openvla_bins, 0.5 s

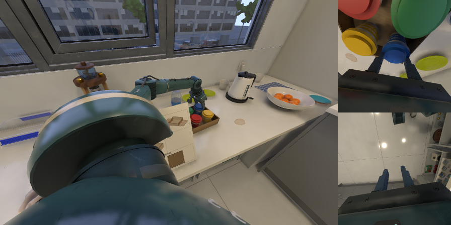R 416 344 147, 1 76 65, -50 -56 66, 34. L 217 -56 797, 34 55 76, -55 -54 64, 56. Base. Head 60 40. Camera 563, 0 -77 -64

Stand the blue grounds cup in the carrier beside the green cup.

128 128 128 128 128 128 79 128 129 128 128 128 128 158 128 128 128 128 128
